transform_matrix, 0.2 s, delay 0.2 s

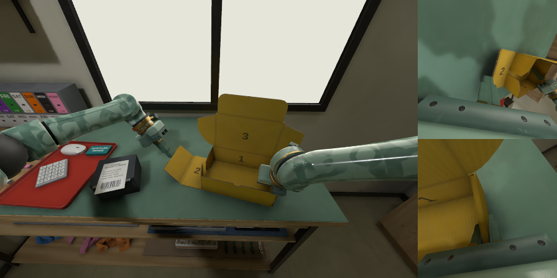R 575 -103 22, 48 -2 -88, -4 -100 0, 9. L 593 264 56, -2 -59 -81, -3 -81 59, 0. Base. Head 14 38. Camera 216 21 457, 76 19 -62, 24 -97 0
right matrix: 0.878 -0.042 0.477 0.575 -0.035 -0.999 -0.024 -0.103 0.477 0.005 -0.879 0.022; gripper: 0.009
left matrix: 0.999 -0.029 -0.023 0.593 -0.037 -0.806 -0.591 0.264 -0.001 0.591 -0.806 0.056; gripper: 0.000
base: 0.000 0.000 0.000
head: 0.245 0.664

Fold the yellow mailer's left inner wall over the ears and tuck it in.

right matrix: 0.868 -0.048 0.495 0.577 -0.040 -0.999 -0.026 -0.102 0.496 0.003 -0.869 0.017; gripper: 0.000
left matrix: 0.999 -0.038 -0.023 0.594 -0.044 -0.883 -0.467 0.281 -0.003 0.468 -0.884 0.048
